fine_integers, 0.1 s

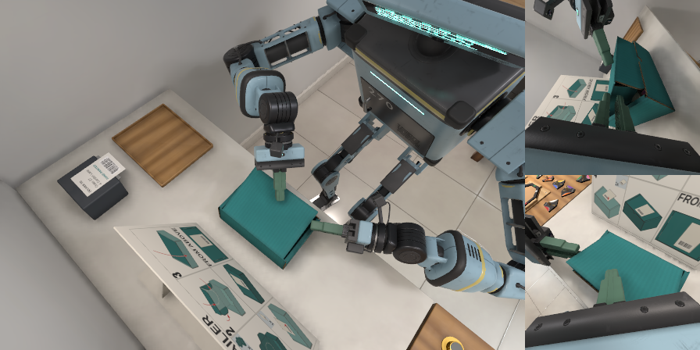R 530 6 128, 35 58 -73, 86 -51 1, 0. L 503 114 107, 61 -78 -18, -33 -4 -94, 11. Base. Camera 800 224 811, -34 -36 -87, -79 61 6
53020,562,12820,-22833,-13096,-9026,0,50346,11363,10696,-10265,19947,-18398,1064,0,0,0

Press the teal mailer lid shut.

52879,574,12523,-22876,-13107,-9004,0,49747,12563,11243,-11728,19815,-18210,0,-1,2,1
